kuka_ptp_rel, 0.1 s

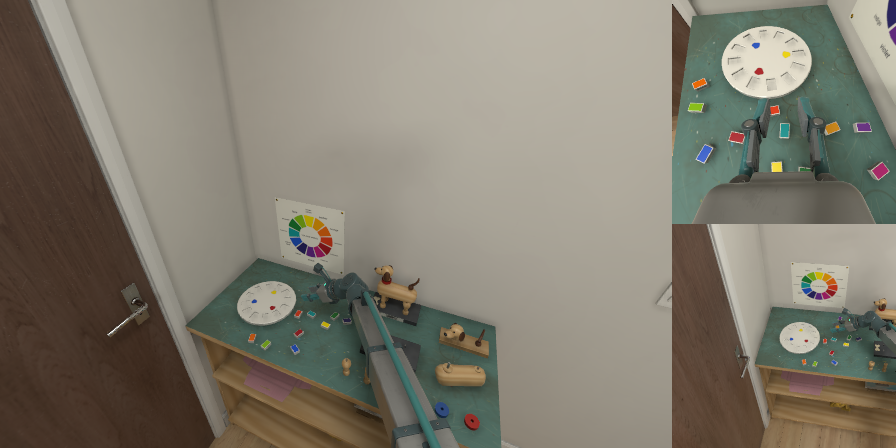R joints -33 81 163 167 52 -49 106, 739 612 121, 15 82 -56, 99 -15 5, 36. Torso joints 680. Base. Camera 38 205 894, 79 34 -51, 39 -92 0

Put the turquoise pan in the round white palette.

PTP_REL {A1 0.01, A2 -0.29, A3 0.6, A4 0.5, A5 0.35, A6 0.43, A7 0.31}
